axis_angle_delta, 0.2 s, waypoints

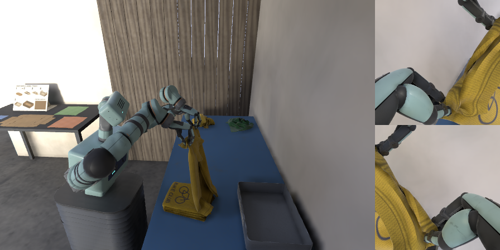R 517 -61 406, 25 0 -97, 95 18 25, 2, tips 12 26 105, 18 40 105, 2 42 106. L 517 94 405, 25 0 -97, -95 20 -25, 0, tips 14 -28 104, 18 -41 105, 3 -41 105. Base. Camera 692 -826 848, -21 88 -42, 98 22 -2

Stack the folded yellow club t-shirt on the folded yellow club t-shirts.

right position: -2.4 0.0 -1.9; rotation: -0.03 1.00 0.00 2.3; gripper: 0.0; thumb: 0.6 3.8 -2.0; index: -0.4 -2.5 -1.6; middle: 0.3 -1.5 -1.0
left position: -2.4 -0.1 -1.9; rotation: -0.03 1.00 0.00 2.3; gripper: 0.0; thumb: 0.4 -3.7 -2.0; index: -0.4 2.6 -1.6; middle: 0.1 1.2 -0.8
base: 0.0 0.0 0.0
